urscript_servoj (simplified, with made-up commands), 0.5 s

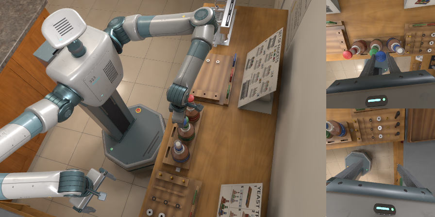R joints -10 122 12 124 118 -73 36, 427 -431 383, 0 0 -100, 0 -100 0, 128. L joints 105 19 -98 106 -77 83 -76, 534 18 309, -1 1 -100, 33 -94 -1, 40. Torso joints 743. Base. Camera 819 -334 1345, -34 31 -89, 84 52 -14
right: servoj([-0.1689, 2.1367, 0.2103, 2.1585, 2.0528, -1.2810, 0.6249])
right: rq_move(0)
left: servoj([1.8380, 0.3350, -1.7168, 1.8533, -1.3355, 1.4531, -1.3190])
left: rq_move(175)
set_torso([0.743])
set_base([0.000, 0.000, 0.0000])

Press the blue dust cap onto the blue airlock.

right: servoj([-0.1700, 2.1382, 0.2121, 2.1609, 2.0538, -1.2788, 0.6278])
left: servoj([1.7842, 0.1259, -1.7336, 1.6429, -1.3647, 1.4209, -1.3913])
left: rq_move(194)
set_base([0.000, 0.000, 0.0002])
